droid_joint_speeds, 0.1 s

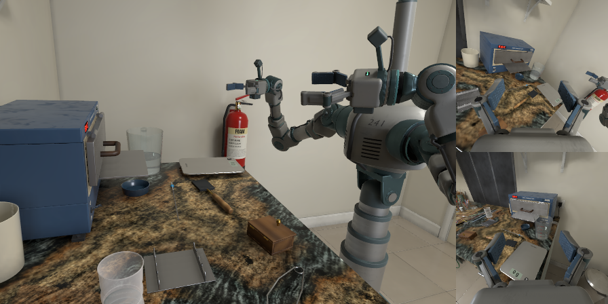R joints 24 55 30 137 -101 64 10, 446 -315 286, 88 48 -7, 48 -88 4, 96. L joints 53 55 4 133 -99 66 37, 455 230 340, 77 -64 -8, -59 -74 32, 96. Torso joints 272. Base. Camera 761 779 376, -25 -92 -29, -97 24 6

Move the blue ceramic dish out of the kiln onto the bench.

[0.01, 0.01, 0.00, 0.00, 0.00, 0.00, 0.01, 0.00, 0.21, -0.26, -0.58, -0.35, -0.36, -0.03, 0.11, 0.00, -0.002, 0.000, 0.000, 0.00]
